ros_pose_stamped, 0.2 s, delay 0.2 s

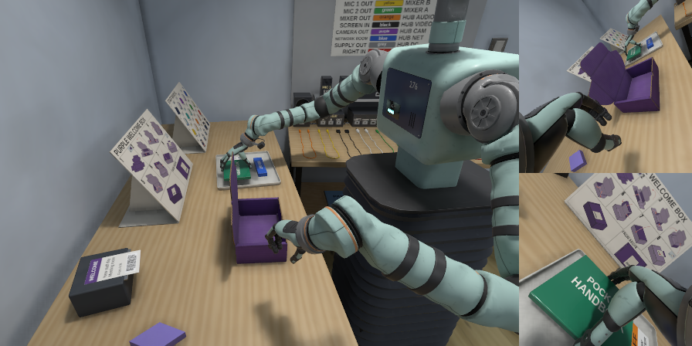R 513 -377 40, 2 0 -100, 100 4 2, 81, tips 14 -20 99, 18 93 101, 3 92 105. L 418 232 156, 6 -19 -98, -66 73 -18, 27, tips 12 -19 105, 17 -59 105, 4 -59 105. Base. Camera 509 669 590, -8 -87 -48, -99 10 -2
right_pose: {position: {x: 0.5131, y: -0.3766, z: 0.0403}, orientation: {x: 0.691, y: 0.723, z: 0.007, w: 0.008}}
right_gripper: {position: 0.0806}
right_thumb: {thumb_x: 0.0145, thumb_y: -0.0199, thumb_z: 0.0987}
right_index: {index_x: 0.0177, index_y: 0.0930, index_z: 0.1015}
right_middle: {middle_x: 0.0031, middle_y: 0.0924, middle_z: 0.1048}
left_pose: {position: {x: 0.4177, y: 0.2316, z: 0.1559}, orientation: {x: 0.356, y: -0.929, z: 0.099, w: 0.008}}
left_gripper: {position: 0.0270}
left_thumb: {thumb_x: 0.0122, thumb_y: -0.0193, thumb_z: 0.1048}
left_index: {index_x: 0.0174, index_y: -0.0591, index_z: 0.1055}
left_middle: {middle_x: 0.0035, middle_y: -0.0588, middle_z: 0.1052}
base: {forward: 0.0000, left: 0.0000, turn_left: 0.000}

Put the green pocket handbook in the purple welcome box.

right_pose: {position: {x: 0.4834, y: -0.3319, z: 0.0886}, orientation: {x: 0.694, y: 0.719, z: 0.017, w: 0.021}}
right_thumb: {thumb_x: 0.0115, thumb_y: -0.0060, thumb_z: 0.1026}
right_index: {index_x: 0.0176, index_y: 0.0825, index_z: 0.1046}
right_middle: {middle_x: 0.0033, middle_y: 0.0792, middle_z: 0.1066}
left_pose: {position: {x: 0.4173, y: 0.2318, z: 0.1559}, orientation: {x: 0.356, y: -0.929, z: 0.099, w: 0.009}}
left_gripper: {position: 0.0273}
left_thumb: {thumb_x: 0.0124, thumb_y: -0.0194, thumb_z: 0.1048}
left_index: {index_x: 0.0178, index_y: -0.0590, index_z: 0.1055}
left_middle: {middle_x: 0.0035, middle_y: -0.0591, middle_z: 0.1059}
base: {forward: 0.0001, left: 0.0000, turn_left: 0.000}
